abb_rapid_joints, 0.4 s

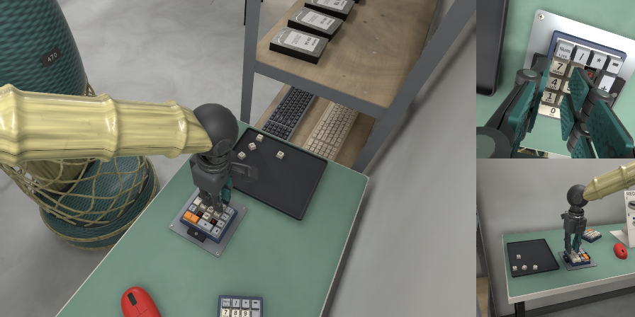R joints 124 31 44 102 116 60 59, 752 -148 66, 0 0 -100, -11 -99 0, 23. Torso joints 541. Camera 905 -425 658, -21 55 -81, 92 39 3
MoveAbsJ [123.5,30.8,44.1,102.2,115.7,60.4,59.1], vmax, fine, tool0;
g_MoveTo 22.6;
Set_torso [540.7];

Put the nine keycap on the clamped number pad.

MoveAbsJ [124.0,30.8,44.4,102.1,116.3,61.3,58.8], vmax, fine, tool0;
g_MoveTo 24.0;
